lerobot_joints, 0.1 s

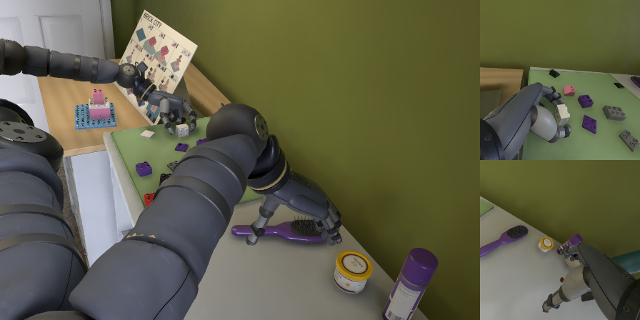R joints 67 109 -56 135 -107 73 -120, 370 -449 1051, 0 0 -100, 88 -48 0, 96, tips 15 -12 123, 21 106 124, 4 106 125, -13 107 122, -28 104 102. L joints 61 46 -76 76 122 -34 1, 622 140 877, -18 -73 -66, -97 25 0, 46, tips 15 -16 124, 23 -77 125, 7 -77 125, -10 -41 63, -22 -40 57. Torso joints 674. Base. Camera -37 -701 1492, 62 56 -56, 71 -70 9
{"right_j1.pos": 67.1, "right_j2.pos": 109.2, "right_j3.pos": -55.6, "right_j4.pos": 134.7, "right_j5.pos": -107.4, "right_j6.pos": 73.5, "right_j7.pos": -119.7, "right_grip.pos": 100, "right_thumb_x.pos": 15.0, "right_thumb_y.pos": -12.0, "right_thumb_z.pos": 123.1, "right_index_x.pos": 21.1, "right_index_y.pos": 105.7, "right_index_z.pos": 124.2, "right_middle_x.pos": 4.0, "right_middle_y.pos": 106.3, "right_middle_z.pos": 125.3, "right_ring_x.pos": -12.5, "right_ring_y.pos": 106.7, "right_ring_z.pos": 121.6, "right_little_x.pos": -28.1, "right_little_y.pos": 104.4, "right_little_z.pos": 102.2, "left_j1.pos": 61.3, "left_j2.pos": 46.0, "left_j3.pos": -75.9, "left_j4.pos": 75.9, "left_j5.pos": 121.9, "left_j6.pos": -34.2, "left_j7.pos": 1.2, "left_grip.pos": 47, "left_thumb_x.pos": 15.0, "left_thumb_y.pos": -16.4, "left_thumb_z.pos": 124.1, "left_index_x.pos": 23.2, "left_index_y.pos": -77.1, "left_index_z.pos": 125.0, "left_middle_x.pos": 6.5, "left_middle_y.pos": -76.7, "left_middle_z.pos": 125.0, "left_ring_x.pos": -9.7, "left_ring_y.pos": -40.6, "left_ring_z.pos": 63.0, "left_little_x.pos": -22.0, "left_little_y.pos": -39.7, "left_little_z.pos": 57.0, "t1.pos": 673.7, "forward.pos": 0.0, "left.pos": 0.0, "turn_left.pos": 0.0}

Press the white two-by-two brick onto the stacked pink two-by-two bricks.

{"right_j1.pos": 67.0, "right_j2.pos": 109.3, "right_j3.pos": -55.8, "right_j4.pos": 134.7, "right_j5.pos": -107.5, "right_j6.pos": 73.3, "right_j7.pos": -119.6, "right_grip.pos": 100, "right_thumb_x.pos": 14.9, "right_thumb_y.pos": -12.0, "right_thumb_z.pos": 123.1, "right_index_x.pos": 21.1, "right_index_y.pos": 105.6, "right_index_z.pos": 124.3, "right_middle_x.pos": 3.9, "right_middle_y.pos": 106.3, "right_middle_z.pos": 125.3, "right_ring_x.pos": -12.6, "right_ring_y.pos": 106.7, "right_ring_z.pos": 121.6, "right_little_x.pos": -28.2, "right_little_y.pos": 104.3, "right_little_z.pos": 102.2, "left_j1.pos": 65.6, "left_j2.pos": 46.7, "left_j3.pos": -81.5, "left_j4.pos": 78.4, "left_j5.pos": 116.6, "left_j6.pos": -31.8, "left_j7.pos": 6.5, "left_grip.pos": 47, "left_thumb_x.pos": 15.1, "left_thumb_y.pos": -16.0, "left_thumb_z.pos": 123.9, "left_index_x.pos": 23.2, "left_index_y.pos": -76.9, "left_index_z.pos": 124.9, "left_middle_x.pos": 6.9, "left_middle_y.pos": -77.4, "left_middle_z.pos": 124.8, "left_ring_x.pos": -9.6, "left_ring_y.pos": -40.6, "left_ring_z.pos": 64.2, "left_little_x.pos": -21.6, "left_little_y.pos": -39.5, "left_little_z.pos": 58.4, "t1.pos": 674.8, "forward.pos": 0.0, "left.pos": 0.0, "turn_left.pos": 0.0}
